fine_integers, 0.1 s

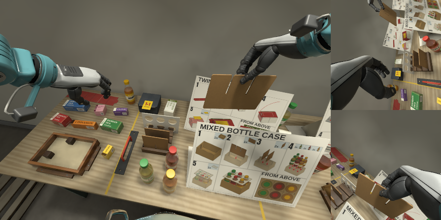R 435 -219 428, 0 30 -95, 100 0 0, 0, tips 15 40 125, 24 54 125, 6 53 126. L 414 212 371, 30 16 -94, -60 80 -6, 40, tips 15 -19 124, 24 -75 125, 6 -74 125. Base. Head 0 48. Camera 112 1 649, 67 0 -74, 0 -100 0
43475,-21871,42818,-20551,-20533,-3168,0,1531,4021,12467,2391,5413,12534,623,5335,12590,41436,21166,37148,-9065,26508,742,4036,1515,-1921,12412,2365,-7464,12518,590,-7449,12533,0,0,0,-4,8316

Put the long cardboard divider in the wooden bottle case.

43466,-21950,42808,-20544,-20528,-3177,0,1630,5015,12126,2306,5035,12392,584,4796,12328,41450,21089,37138,-9064,26501,753,4014,1531,-1939,12450,2362,-7472,12516,588,-7454,12537,-1258,-5523,-330,-20,8315
